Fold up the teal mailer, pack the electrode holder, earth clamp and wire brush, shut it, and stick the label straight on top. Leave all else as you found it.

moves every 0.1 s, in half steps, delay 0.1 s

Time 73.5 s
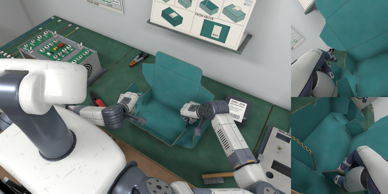C549 R541712393512598516421500562000t515542623i516554625m506545563r490543556l478541551e572667293 L482694403512593534470536412072t515512623i515394623m506457575r490460566l478461560e401694399

hold
L500500500
L498500500
hold
L500500500
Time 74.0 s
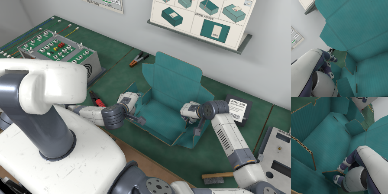C549 R541712393512598516421500562000t515542624i517554625m506545563r490543556l478541551e572667293 L481694403512593534470536412072t515512623i515394623m506457575r490460566l478461560e401694399

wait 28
Rt506524489i505473485
hold
hold
hold
hold
hold
hold
hold
Lt500504499i501495498m500499505r500500501
Lt500512495i503486494m499487524r499497517l501501507
Lt500518489i505482489m497451539r496472543l499491532
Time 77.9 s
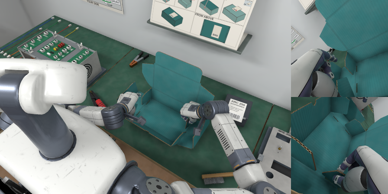C549 R541712393512598516421500562000t515542624i517553625m506545563r490543556l478541551e572667293 L482694403512593534470536412075t515514622i515392623m506456578r490460567l478461560e401694399

Lt499519487i505484489m498428531r494432544l494455544
Lt500513488i503488489m499430511r498420524l490418520
Lt499507493r500440500l491423493
Lt500503497i501496496m500479493r503468489
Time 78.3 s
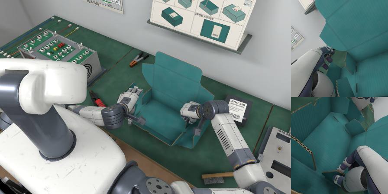C549 R541712393512598516421500562000t515542624i517553625m506545563r490543556l478541551e572667293 L482694403512593534470536412096t515535608i520373610m504383614r486391614l471402604e401694399

Lt500501499r501486492l500487487
L500506500t501496504i500508507m500505506r501500502l503505505
L500526502500498500500t501488509i500512509m500511509r500509508l502505505e487516479
L500548506500496500500t500492506i500503502m500502501r500506505l501503503e476528459
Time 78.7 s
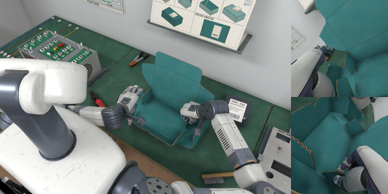C549 R541712393512598516421500562000t515542624i517553625m506545563r490543556l478541551e572667293 L481695403512593534470536412096t515535609i521374611m504374612r488373608l471380589e401694399

L502556508500496500500t500498501i500506504m500504503r500503503l501502502e474528453
L507550514500496502500t499500500m500502502r500502502e480522459
L515530523496498502500t500500501
L521516531492498502500t500498502m500503502
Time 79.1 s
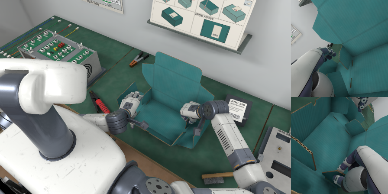C549 R541712393512598516421500562000t515542624i517553625m506545563r490543556l478541551e572667293 L482706405510594533472535410096t515529613i521381616m504380617r488379613l472384594e396699390

R500508500 L526506535492500502500t500497501
L526506537490500502500t501495502i500503501m500503500r500506504l500505504
L526508537488500503500m500502500
L522510533488500503500t501496502i500504502m500503502r500507504l500507505
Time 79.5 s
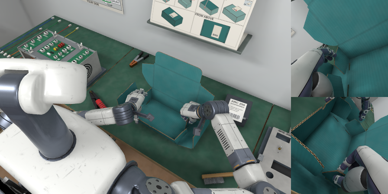C549 R540712393512598516421500562000t515542624i517553625m506545563r490543556l478541551e572667294 L487707412508596526472528408096t515525615i521384617m504383618r488383616l472387596e400699391

L513512519492500502500i500503502m500502502
L504514506t501500501i500497499m500498500r500495496l500495496
L498518500498500500500t501501500l500494495
L498522498m501498499l500494496
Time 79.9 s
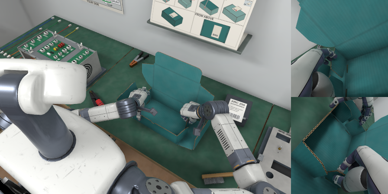C549 R540712393512598516421500562000t515542624i517553625m506545563r490543556l478541551e572667294 L489709415507597522471523407096t514523616i521385618m503382618r488385617l472388597e402699392

L498522500
L498522500496500502500
L500520500m502505502
Lm502508504
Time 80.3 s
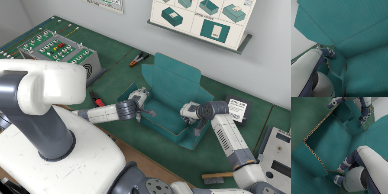C549 R540712393512598515421500562000t516542624i517553625m506545563r490543556l478541551e572667294 L489710414507597522472523407096t515524616i521383617m503375615r488381614l472385594e401699391

Lm502510504
Lm502511505
Lt500496502i500502501m501505502r500504503l500504503
Rt502513495i502486494 Lt500493503i500503501
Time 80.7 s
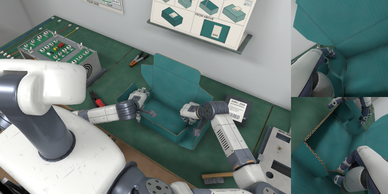C549 R540712393512598515421500562000t516542624i517553625m506545563r490543556l478541551e572667294 L489711414507597522472523407096t515525615i521383617m504376615r488381614l472385594e401699391

Rt499500500i500499500
Rt500498500i500502500 L500514502i500502501
Rt500496500i499504500 Lm501505502
Rt500489500i499511500m500500502r500499502l500499501
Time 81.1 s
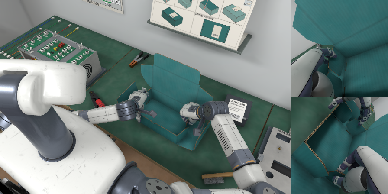C549 R540712393512598515421500562000t515539624i516555625m506545563r490543556l478541551e572667294 L489711414507597522472523407096t514522617i521386618m503375614r488385617l472389597e401699391

Rt500483500i499517500m500500504r500497503l501497503
Rt500487500i499512500m500499504r500498506l501498505
Rt500493500i500505500m500499507r500499504l500499503
Rm500500506r500500503l500500502
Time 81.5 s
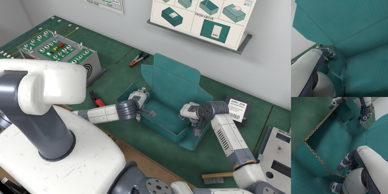C549 R540712393512598515421500562018t515525624i515570625m507544567r490540560l479539555e572667294 L489711414507597522472523407096t513520618i521386619m503376614r488385617l472389597e401699391

Ri500499500m500500502r500500502l500501503 Lt502500500i500499499m501504502
R502486500m500500502 Li500498499
R504460494496502504500m500500502r500500502l500501503 Lt502501500
R507436484494504508500r500500502l500500502
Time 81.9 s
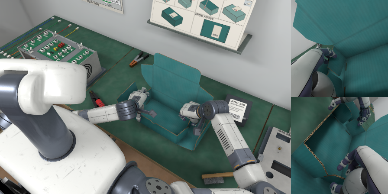C549 R540710392511598515421500562018t515524624i515569625m507544571r490540563l478540558e572666294 L489711414507597522472523407096t514520617i521385618m503375614r488385617l472389597e401699391

R507424476493502514500m500500502r500500502
R507420468491500520500r500500502
R506416460489500527500
R504436466491500522500 Lt501498501
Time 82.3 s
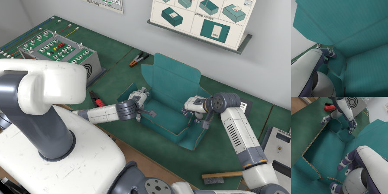C549 R541694386500600509423494563018t515524624i515569625m507543574r490540565l478540559e575661291 L489711414507597522472523407096t514522617i521384618m503375613r488385617l472389597e401699391

R503468484 Lt501497501i500501500
R502496498498498504500 Li500501501
Lt501496502i500501501m501506503
Li500501501
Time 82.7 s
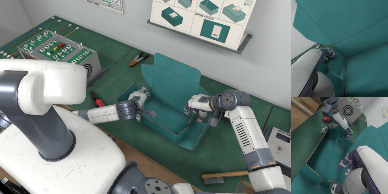C549 R541687382492599507423490563018t515524624i515569625m507543574r490540566l478540559e576658288 L489711414507597522472523407096t515522617i521385618m503375613r488385617l472389597e401699391

Rt500499500i500502500m499500501
Rt500492502i500511502m499499510r499500503l501499501
Rt500479502i500523502m498513534r499502527l502497513
Rt500469500i502527500m498542548r497526551l499509538
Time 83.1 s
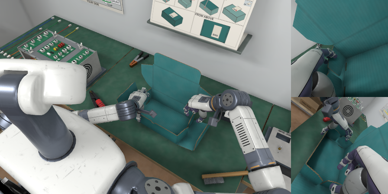C549 R541687382492599507423490563024t515520625i515576627m506542580r490540567l479539560e576658288 L489711414507597522472523407096t514521617i521386619m503375613r488385617l472389597e401699391

Rt500472497i503525497m498556540r495553552l494540547
Ri506515497m499546519r497564529l491566529
Ri502508498m500523503r500544507
Rt500497499i503502499m500513499r502520498l498528495
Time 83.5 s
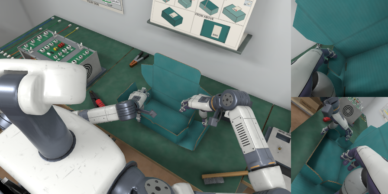C549 R541687382492599507423490563096t515490623i520605624m504597626r486594624l472586609e576658288 L489711414507597522472523407096t514521617i521386619m503375613r488385617l472389597e401699391

Rr501507499l501508496
Rl501504498
Ri500501500
hold
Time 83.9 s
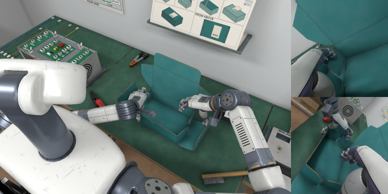C549 R541687382492599507423490563096t515488623i521605624m504606625r487607622l472603603e576658288 L489711414507597522472523407096t514521617i521386619m503375613r488385617l472389597e401699391

Lt501498501
Lt501499501i500499500m501505503
R504502502t500506501i500497501m500496500r500496500l500498501 Lt501499500i500499499
R523506485506502508500t500517501i500488501m500488500r500488500l500491505 Lt502500500
R550514464513502517500t500516501i500489501m500488500 Lt502500500i500499499
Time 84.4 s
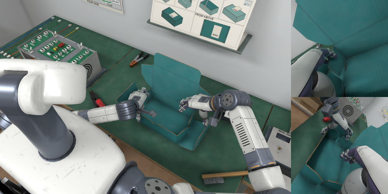C549 R541687382492599507423490563096t515489623i521605624m504606625r487606622l472604602e576658288 L489711414507597522472523407096t513522617i521385619m503374613r488385617l472389597e401699391

R570518449517500523500t500513500i500488500m500488500r500489500e498496414
R574518447519500525500i500489500m500488500r500489500l501490503 Lt501498501i501500500
R570518449519500523500t500506500i500498500m500498500r500493500l500494502 Li500501501
R566522451519500523500t500517499i500493500m500496500r500493500l500493502 Lt501497501m501506503
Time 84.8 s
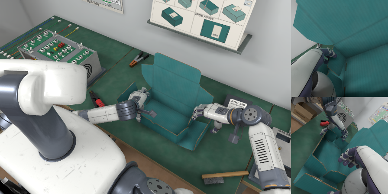C549 R553690373477596519426471561069t515506624i521590625m504590625r487592622l472594608e576658272 L489711414507597522472523407096t514522617i521384618m503374613r487385617l472389597e401699391

R543538472519500525500t500504500i500499500m500499500l499499500
R512558497521500527500t500510500i500494500m500495500
R487568517521500529500t500493501i500499500l500502499
R477568523521500529500l499504499 Lt501499501
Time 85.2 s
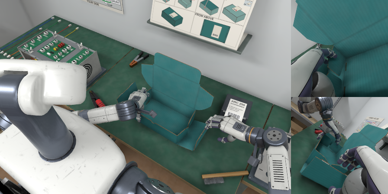C549 R561697366460586533434448554056t515515624i521585626m504586625r487585622l473584611e572663265 L489711414507597522472523407096t514522617i521385619m503374613r487385617l472389597e401699391

R469560527521500527500
R463550530521500525500e467556530 Li500499499m501505503
R461534532515500517500l500502499 Lt501500500
R461518532l500502499
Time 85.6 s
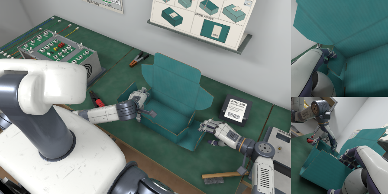C549 R554708372444569546447428544059t515510625i521584626m504584625r487585622l473586610e565677270 L489711414507597522472523407096t514522617i521385619m503374613r487385617l472389597e401699391

R463500530l500500499 Lt501499500
R463486528500500502500l499503499 Lt501498501i500501500m501506503r500501501
R465472528504500506500i500499500m500499500r500494500l499499499 Lt500497501
R471462525508500510500t500509500i500496500m500498500l499507498 Li500501501
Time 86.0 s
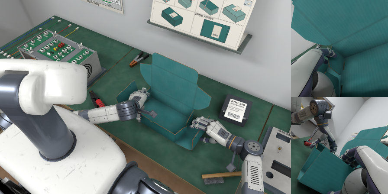C549 R547709378442566548449425542064t515506625i521584626m504584625r487585622l474583611e562681273 L489711414507597522472523407096t515522617i521384618m503373613r488385617l472389597e401699391

R471462523511500512500 Lt501496502i500501501
R467470526509500514500e493512512
R461478530506500510500t501508500i500497500m500497500r500499500 Lm500507503
R463486530t501507500r500498500 Lr500501500
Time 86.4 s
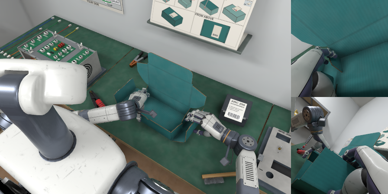C549 R541701383438559551455419538057t515509624i521581626m504582625r487579622l473588609e561682275 L489712414506597521471522407096t514519618i521386619m504374614r488386618l472389597e401699391

R475490521t501507500i500497500m500497500r500496500 Lt498507497i500496498m500503502r500496497l500496497
R490496506t500497500i500504500m500502500r500503500l499500500 Lt499507497
Rt500494500i500506500m500504500r500508500l500498500 Lt498506497
Lt501502499r500498499
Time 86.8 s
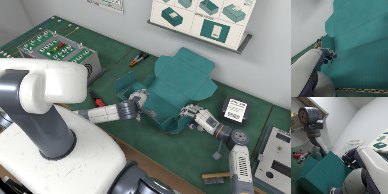C549 R535699387437557552456418537049t515515625i521579626m504580625r488577622l473588610e560684278 L489713415506598520471521407096t514523617i521383617m504381617r487383616l472386595e401699391

Rt500497500l500498500
Rl499503499
Lt501500500
R500500498l499505498
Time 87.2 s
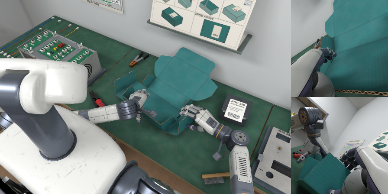C549 R535699387437557552456418537060t515509625i521584626m504584625r487585622l474582611e560684277 L489712414506598520471521407096t515525616i521382617m504381617r487381615l472385594e401699391

R500498498500498500500
hold
hold
hold
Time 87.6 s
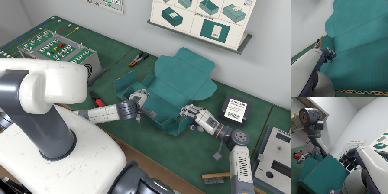C549 R535698386436557552456418536060t515509625i521584626m504584625r487585622l474583611e560684277 L489712414506598520471521407096t515525616i521382617m504381617r487381615l472385594e401699391

Lt500499499
hold
R498500498
R498500496
Lt500501501
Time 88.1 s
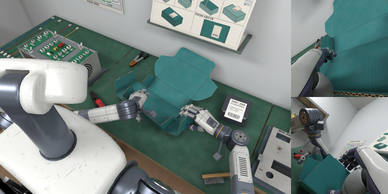C549 R535698386436557552456418536060t515509625i521584626m504584625r487585622l474583611e560684277 L489713414506598520471521407096t515523615i521382617m504381617r487381615l472385594e401699391

hold
Lt502501500
Lt501500500
R496502502498500496500t500508500i500492500m500492500r500492500l499500498
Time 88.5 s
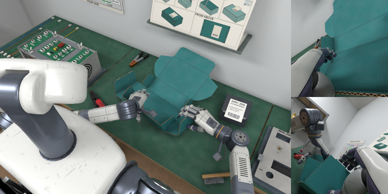C549 R535698386436557552456418536060t515509625i521584626m504584625r487585622l474583611e560684277 L489712414506598520471521407096t516524616i521382617m504381617r487381615l472385594e401699391

R492506506487500485500t500512500i500489500m500488500r500488500l499496498 Lt499500500
R488512509479500475500t500512500i500488500m500488500r500488500
R490516508477500471500t500509500i500494500m500495500r500494499l499492499
R492516506477500471500t500504500i500501500m500497500r500496499l500495500
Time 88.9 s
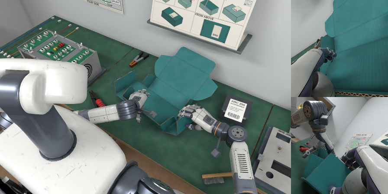C549 R533701387444570545446429544041t515518625i521574626m504572625r487574622l473579609e563680277 L489712414506598520471521407096t515524616i521382617m504381617r487381615l472385594e401699391

R494514506477500471500t500501500i500499500m500499500r500497500l500494500
R496514504477500471500t500505498i500495499m500498499r500494500l500493500e529458517
R496516502477500471500t500507498i500492499m500497499r500498500l500498500
R498518502477500471500t500508498i500493499r500501500l500501500
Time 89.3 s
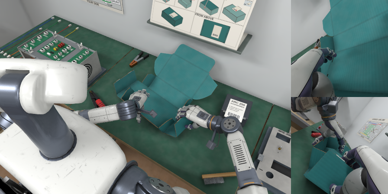C549 R533705387461587531433451555033t515523624i521571625m504570625r488569622l472571609e569673280 L489712414506598520471521407096t515524616i521382617m504381617r487381615l472385594e401699391

R496520502479498473500t500506499i500495499m500497500r500500501l500499500
R498522502481496475500t499497502i500503501m500502501r500498500
R496524502481498477500t499495502r500501500l500501500
R496524504483500477500t499494502
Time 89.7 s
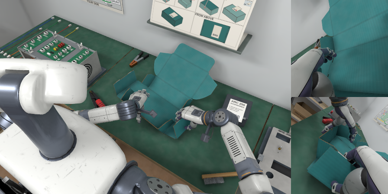C549 R533710387479596516424474560027t515526624i521568625m504569625r488568622l472570609e572667286 L489712414506598520471521407096t515524616i521382617m504381617r487381615l472385594e401699391

R496524504487498481500t499496501
R496524502489496484500
R496524502489498486500
R498520502492498490500t500502499
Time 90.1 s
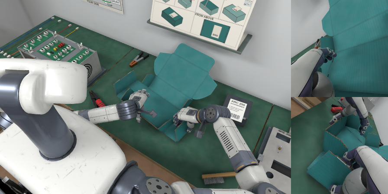C549 R533715387493600506421490560036t515520625i521570626m504570625r487571622l473573609e573665292 L489712414506598520471521407096t515524616i521382617m504381617r487381615l472385594e401699391

R498512502496500494500t500503499
Rt500504499
Rt500504499
Rt500504499
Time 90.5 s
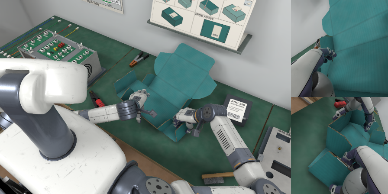C549 R533717387496600503421495561035t515521625i521570626m504570625r487571622l473573609e572665294 L489712414506598520471521407096t515524616i521382617m504381617r487381615l472385594e401699391

Rt500503499i500497500m500499500r500498500l500499500
R502504498t500501500i500494500m500495500r500495500l500495500
R508510494496500496500t500499501i500494500r500495500
R512512491494500494500i500493500m500495500r500494500l500495500
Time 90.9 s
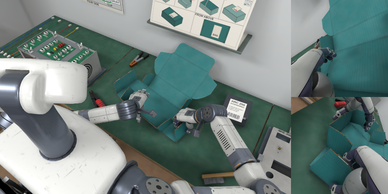C549 R533717387497600503421496561029t515523624i521567626m504568625r487568622l472570609e572665294 L489712414506598520471521407096t515524616i521382617m504381617r487381615l472385594e401699391

R510508492496498494500t500499500i500493500m500495500r500494500l500495500
R510506494i500493500m500495500r500494500l500495500
R508504494i500493500m500495500r500494500l500495500
R508504496i500493499m500494500r500494500l500495500
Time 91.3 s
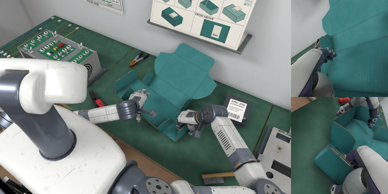C549 R535719385500600500420500560024t515522624i521559626m504562625r487561622l472564609e573665294 L489712414506598520471521407096t515524616i521382617m504381617r487381615l472385594e401699391

R506506496i500492499m500495500r500494500l500495500
Rm500494500r500494500l500495500
Rm500494500r500495500l500495500
Ri500499500m500494500l500495500
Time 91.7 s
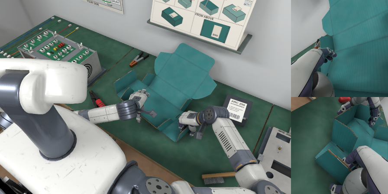C549 R536720385500600500420500560017t515522624i521552626m504555626r487554622l472558609e573665293 L489713414506598520471521407096t515524616i521382617m504381617r487381615l472385594e401699391

Rt500508499i500497499m500499499r500495500l500493500
Rt501520495i499490496m501498497
Rt503532489i499484492m501496496 L500494500
Rt504533486i498482491m501493496 L500466494500502500500
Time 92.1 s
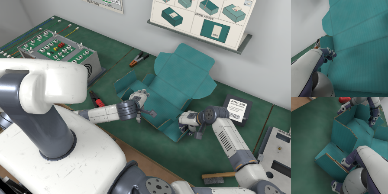C549 R536720385500600500420500560002t516532622i520548624m504551624r487548622l472551609e573665293 L489712414506598520471521407096t515524616i521382617m504381617r487381615l472385594e401699391

Rt503526488i500483491m500495497 L501438486500508500500
Rt504527488i501478490m500494498r500499500l500499500 L515430473502520500500
Ri498476488m500492497 L526436465504530498500
Rt503527488 L534444458504536498500e527484523
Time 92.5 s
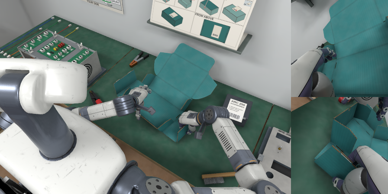C549 R536720385500600500420500560000t516537621i520549625m504548623r487547622l472550609e573665293 L491700410509598520462522410096t515524616i521382617m504381618r487381615l472385594e405698393

Rt503528487i497476487m501491497e504494502 L534450458504534498500e527484523
L521470473502522500500
L508490490
hold
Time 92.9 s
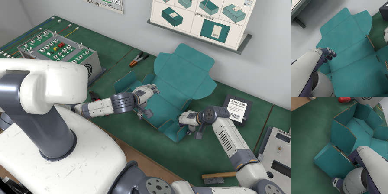C549 R536720385500600500420500560000t517536622i522548625m507547624r487547622l472549609e573664293 L497692403513597520445524420096t515524616i521382617m504381618r487381615l472385594e410695397

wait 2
Lt507496502i501498499
Rm498491495 Lt536473505i502491495m500495500r500497499
Lt560443495i504484489m500481495r499492496l497498498
Lt557415476i505479484m500471489r497482490l494498498
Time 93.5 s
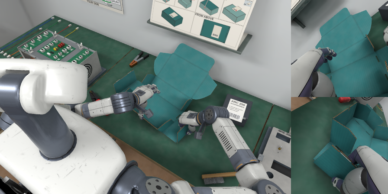C549 R536720385500600500420500560000t517536622i522548625m506547624r487547622l472549609e573664293 L497692404513597520445524420096t525519619i522379616m504380618r487381614l472385594e410695397

Lt522405459m501473486r496480487l491496495
Lt489423459i502490490r496485489l491494493
Lt474453475m500495496l494496496
Lt483483492i499503503m500502501r499496496
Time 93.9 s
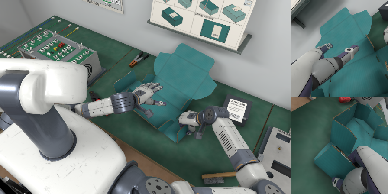C549 R536720385500600500420500560000t517536622i522548625m503546624r487547622l472549609e573664293 L497692404513597520445524420047t578416583i526359600m504349604r484360602l463381589e410695397

Lt491503505i493526521m499523515r500509508l499503503
Rt501529487m502491494 Lt491521513i490559531m499575517r502548521l502523514
Lt482535513i492582522m501600483r506591502l510563511
Lt470544503i498571507m503581456r507589463l516578480
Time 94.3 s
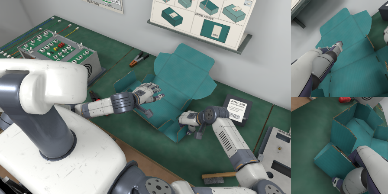C549 R536720385500600500420500560000t517536622i522548625m503546624r487547622l472549609e573664293 L497692403513597520445524420012t558405581i520381618m503375620r483371610l461384593e410695397

Lt470539495i501541497m503537454r505555447l514558462
Ll508522463
Lt490509496i500505498l504502484
Lt495502497i500501500m500501498r500500496l501500494
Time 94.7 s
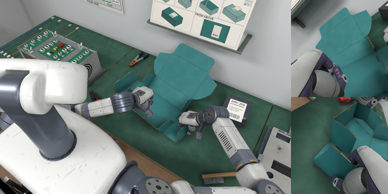C549 R536720385500600500420500560000t517536623i522548625m507546624r487547622l472549609e573664293 L497692403513597520445524420000t528453585i517451625m506456576r490460570l477462567e410695397

L512498489500508498500t499500498l501500496
L527498473502522496500t499500498l500500497
L538498460504530494500t499500498
L542496456506534494500t499500498
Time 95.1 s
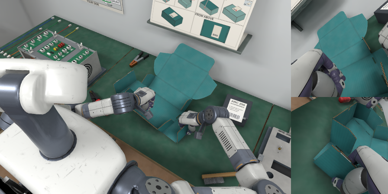C549 R536720385500600500420500560000t517536623i522548625m507546624r487547622l472549609e573664293 L499692401516597520440525424000t523456582i517452625m506457574r490460566l478461560e410695397

L542496458506534494500t499500499
L542496458504534494500
L544500456504534494500e510492508
L548504454504534494500
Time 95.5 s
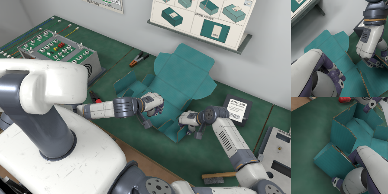C549 R536720385500600500420500560000t517536623i522548625m507546624r487547622l472549609e573664293 L509691392525595518425531442000t521456581i517452625m506457574r490460566l478461560e412695397

L554512451502534496500
Ri496478488m499490493 L562520447502532498500
L558530453500528498500
L542540466500520498500
